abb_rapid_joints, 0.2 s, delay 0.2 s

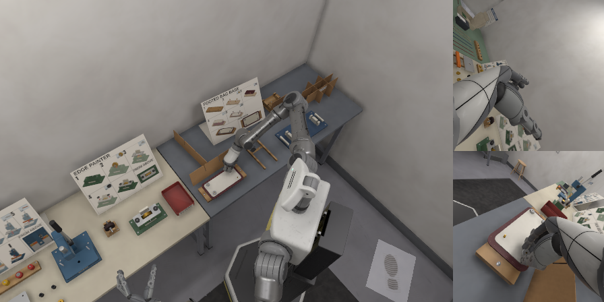R joints 47 83 -86 120 95 -21 -42, 453 -334 47, 0 0 -100, 30 95 0, 13, tips 16 35 135, 25 64 135, 6 64 135, -12 47 60. L joints -21 56 29 134 64 -18 103, 508 451 488, 57 -81 17, -82 -57 2, 104, tips 9 10 133, 25 -112 135, 7 -113 135, -11 -113 131. Torso joints 807. Base. Camera 146 596 1735, 19 -51 -84, -91 -41 4
T_ROB_R: MoveAbsJ [46.7,82.5,-85.8,119.7,95.3,-21.5,-41.7], vmax, fine, tool0;
T_ROB_R: g_MoveTo 12.7;
T_ROB_R: Set_thumb [15.9,34.8,135.0];
T_ROB_R: Set_index [25.4,63.7,135.4];
T_ROB_R: Set_middle [6.3,63.7,135.5];
T_ROB_R: Set_ring [-11.6,47.1,60.0];
T_ROB_L: MoveAbsJ [-20.6,56.2,29.0,134.0,64.2,-17.5,102.7], vmax, fine, tool0;
T_ROB_L: g_MoveTo 103.7;
T_ROB_L: Set_thumb [8.8,9.9,133.1];
T_ROB_L: Set_index [24.9,-112.5,134.8];
T_ROB_L: Set_middle [6.5,-112.5,135.3];
T_ROB_L: Set_ring [-11.4,-113.1,131.3];
Set_torso [806.9];
Set_base [0.0,0.0,0.0];

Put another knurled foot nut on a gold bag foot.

T_ROB_R: MoveAbsJ [29.2,82.6,-74.2,122.8,51.4,-18.6,6.5], vmax, fine, tool0;
T_ROB_R: g_MoveTo 0.4;
T_ROB_R: Set_thumb [13.0,47.4,130.7];
T_ROB_R: Set_index [24.1,57.4,133.4];
T_ROB_R: Set_middle [6.0,57.5,133.5];
T_ROB_R: Set_ring [-11.6,47.2,60.0];
T_ROB_L: MoveAbsJ [-20.5,56.1,28.9,134.0,64.1,-17.6,102.7], vmax, fine, tool0;
